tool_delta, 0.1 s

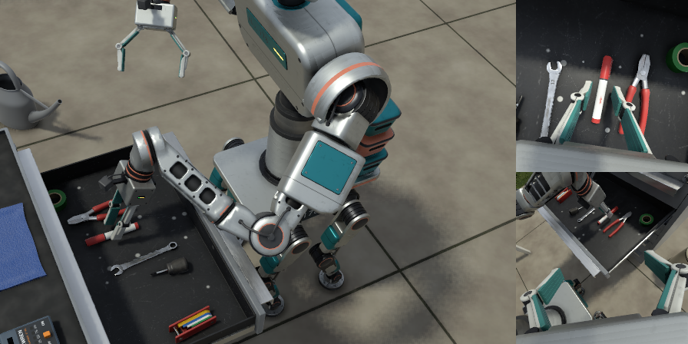R -191 1143 1326, -5 73 -68, -100 1 8, 144. L -257 1359 999, -36 91 -19, -46 0 89, 39. Camera 1398, 6 75 66, 100 -7 0

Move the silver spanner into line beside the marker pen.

R500500500500500500501 L501486464500500498500
